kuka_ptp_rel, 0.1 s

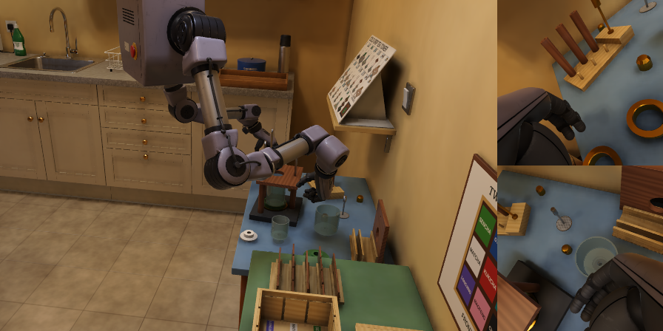R joints -8 33 111 58 -85 58, 369 -289 184, -31 77 -56, 66 -25 -71, 24, tips 15 27 125, 22 66 125, 5 66 125, -11 40 66, -27 38 59. L joints 14 0 73 24 -58 -42, 537 211 62, 0 0 -100, -82 57 0, 70, tips 15 -4 125, 24 -89 125, 5 -89 125, -11 -40 66, -27 -37 59. Torso joints 631. Base. Camera -398 -1255 792, 46 79 -40, 88 -48 5

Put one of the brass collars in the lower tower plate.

R: PTP_REL {A1 -1.28, A2 0.74, A3 2.36, A4 -1.82, A5 0.77, A6 -1.14}
R: GRIP(23.4)
L: PTP_REL {A1 0.08, A2 -0.02, A3 -0.08, A4 -0.01, A5 0.02, A6 -0.01}
L: GRIP(70.0)
